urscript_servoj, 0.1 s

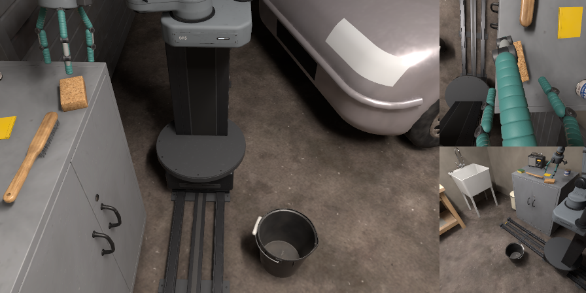R joints 80 -58 6 105 -12 61 -90, 452 -276 1005, 30 -5 -95, 72 -64 26, 105. Torso joints 676. Base. Camera 1220 125 1539, -68 -2 -73, -3 100 0
servoj([1.3927, -1.0204, 0.0989, 1.8301, -0.2032, 1.0624, -1.5705])
rq_move(46)
set_torso([0.676])
set_base([0.000, 0.000, 0.0000])

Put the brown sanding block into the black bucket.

servoj([1.3958, -1.0113, 0.1037, 1.8299, -0.1998, 1.0566, -1.5573])
